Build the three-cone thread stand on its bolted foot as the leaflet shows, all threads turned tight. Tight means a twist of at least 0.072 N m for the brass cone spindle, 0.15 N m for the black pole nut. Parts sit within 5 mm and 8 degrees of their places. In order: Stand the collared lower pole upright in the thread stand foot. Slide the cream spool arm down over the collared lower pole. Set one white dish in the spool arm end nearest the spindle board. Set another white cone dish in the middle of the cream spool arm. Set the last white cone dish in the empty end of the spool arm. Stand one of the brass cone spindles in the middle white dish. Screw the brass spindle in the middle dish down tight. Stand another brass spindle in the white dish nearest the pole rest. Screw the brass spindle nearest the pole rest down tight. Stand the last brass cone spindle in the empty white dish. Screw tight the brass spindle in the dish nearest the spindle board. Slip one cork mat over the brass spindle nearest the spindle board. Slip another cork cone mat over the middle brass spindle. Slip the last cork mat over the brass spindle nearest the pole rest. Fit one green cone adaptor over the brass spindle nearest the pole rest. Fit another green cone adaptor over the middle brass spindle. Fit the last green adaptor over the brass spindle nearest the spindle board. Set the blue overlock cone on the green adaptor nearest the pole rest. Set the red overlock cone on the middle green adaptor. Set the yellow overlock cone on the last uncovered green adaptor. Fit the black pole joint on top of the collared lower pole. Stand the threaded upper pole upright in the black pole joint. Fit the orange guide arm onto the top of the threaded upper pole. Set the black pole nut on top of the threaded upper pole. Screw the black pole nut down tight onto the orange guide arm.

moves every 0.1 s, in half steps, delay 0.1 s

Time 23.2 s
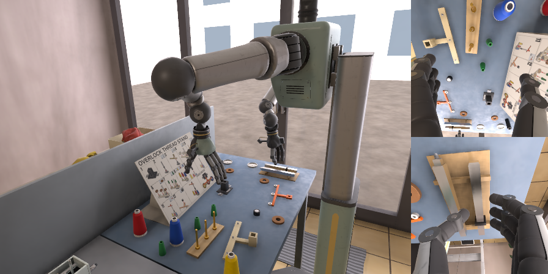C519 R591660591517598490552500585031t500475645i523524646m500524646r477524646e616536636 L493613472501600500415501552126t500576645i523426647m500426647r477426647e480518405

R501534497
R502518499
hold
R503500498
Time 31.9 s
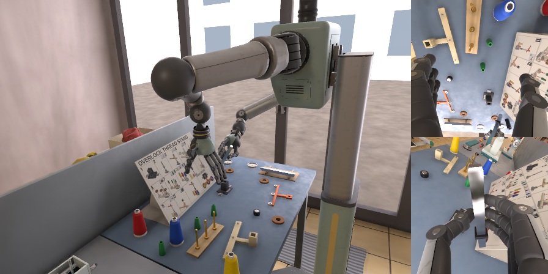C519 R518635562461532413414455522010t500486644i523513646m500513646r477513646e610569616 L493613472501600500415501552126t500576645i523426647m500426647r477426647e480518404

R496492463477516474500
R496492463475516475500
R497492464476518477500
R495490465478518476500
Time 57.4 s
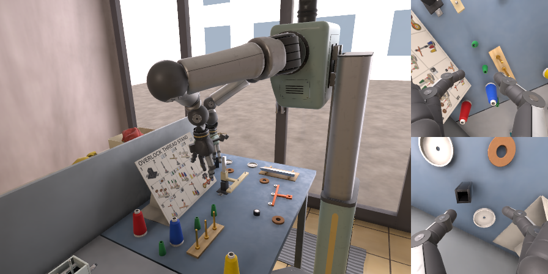C519 R500656605501600499518499402073t500453645i523602629m500544646r477602629e559541613 L496617483509599507536504407045t500532644i523397629m500469646r477400632e477519410

R449532482500464500500 L490484445490518511500
R456526485500470500500 L495492473494510506500
R469520491501478502500 L500496493
R483508496501488502500 L503498501
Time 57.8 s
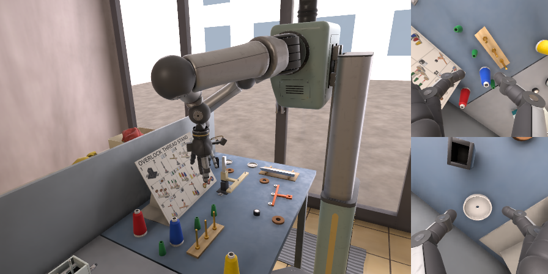C519 R489664601502600499543498410073t500453645i523602629m500544646r477603629e547546595 L492613471501600501523501403045t500532644i523397629m500469646r477400632e481517403

hold
R506498501
hold
hold
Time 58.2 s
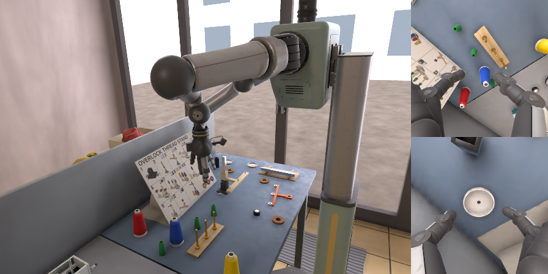C519 R486665601501600499548499412073t500453645i523602629m500544646r477603629e545548590 L492613471501600500523500403045t500532644i523397629m500469646r477400632e481517403

hold
hold
R507496500
R508496502 L504498502
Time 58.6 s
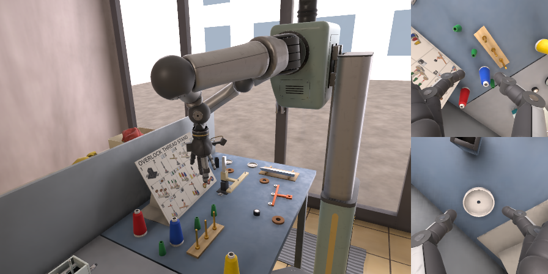C519 R486665600501600500548499412073t500453645i523602629m500544646r477603629e545548590 L492613471501600500523500403045t500532644i523397629m500469646r477400632e481517403

hold
L504498502
hold
hold
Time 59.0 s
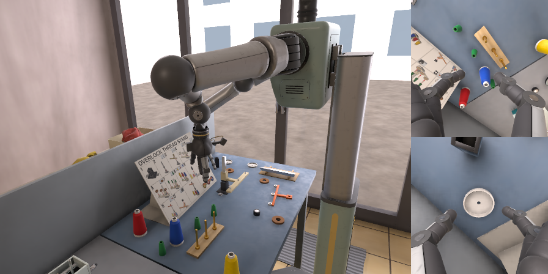C519 R487665601501600499548499412073t500453645i523602629m500544646r477603629e545548591 L492613472501600500523500403045t500532644i523397629m500469646r477400632e481517404

R508512502499500503500
R509526504
R509530504501500502500
R503522501
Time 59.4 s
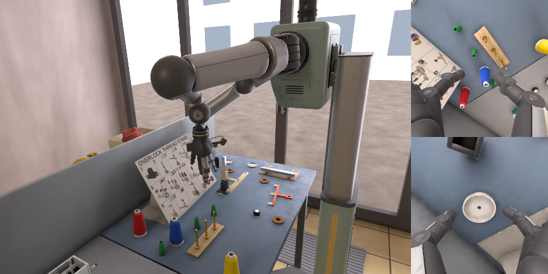C519 R487669601500600499548499412073t500453645i523602629m500544646r477603629e546550589 L492613472501600500523500403045t500532644i523397629m500469646r477400632e481517404

R502512499
hold
hold
hold
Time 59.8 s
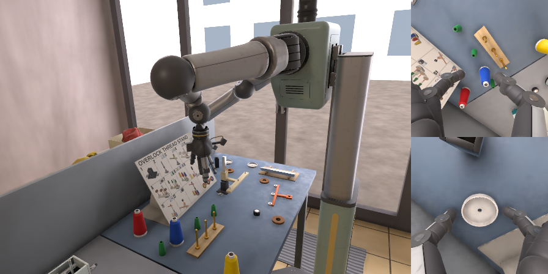C519 R487672601500600500548500412073t500453645i523602629m500544646r477603629e545554581 L492614471501600500523500403045t500532644i523397629m500469646r477400632e481517404

hold
Rm500501501
Rt500503500m500496501
Rt500504500m500495500
Rt500504500m500495500
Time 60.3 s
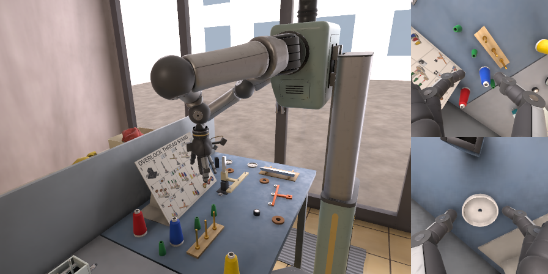C519 R487671601500600500548500412072t500454645i523602629m500544647r477603629e545554581 L492613471501600500523500403045t500532644i523397629m500469646r477400632e480517404

R507498500t500504500m500495500
Rt500504500m500495500
Rt500505500m500495500
Rt500505500m500495500
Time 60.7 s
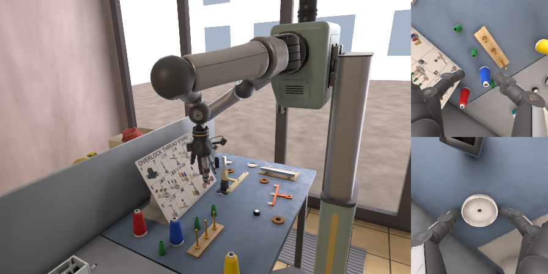C519 R487672601500600500548500412063t500459645i523602629m500540646r477603629e545554582 L492613471501600500523500403045t500532644i523397629m500469646r477400632e480517404

Rt500505500m500495500
Rt500505500m500495500
Rt500505500m500495500
Rt500502500m500496500
Rt500507498i500498502m500488498r500497503
Rt500512497i500496504m500481496r500494505
